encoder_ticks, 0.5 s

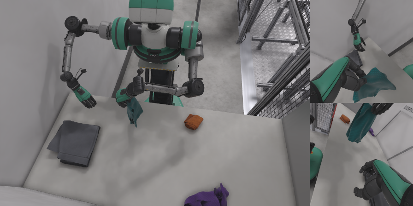R joints 33 100 -48 107 130 -49 -67, 381 -389 977, 1 1 -100, 53 85 1, 48, tips 15 16 124, 21 78 125, 4 78 125, -12 79 122, -27 81 109. L joints 70 12 -51 94 79 -89 -18, 419 -94 1124, -1 1 -100, -1 100 1, 0, tips 16 -35 124, 21 -49 125, 7 -50 126, -12 -47 122, -27 -49 110. Torso joints 323. Base. Camera 855 219 1950, -47 -16 -87, -20 98 -8
2418,3186,1501,3266,3528,1487,1282,48,15,16,124,21,78,125,4,78,125,-12,79,122,-27,81,109,2845,2180,1472,3118,2949,1037,1839,0,16,-35,124,21,-49,125,7,-50,126,-12,-47,122,-27,-49,110,323,0,0,2048

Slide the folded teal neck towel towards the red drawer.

2418,3186,1501,3266,3528,1487,1282,48,15,15,124,21,79,125,4,78,125,-12,78,122,-27,81,109,2845,2180,1472,3118,2949,1036,1840,0,20,-74,104,18,-27,113,5,-37,119,-12,-47,122,-28,-49,110,323,0,0,2048
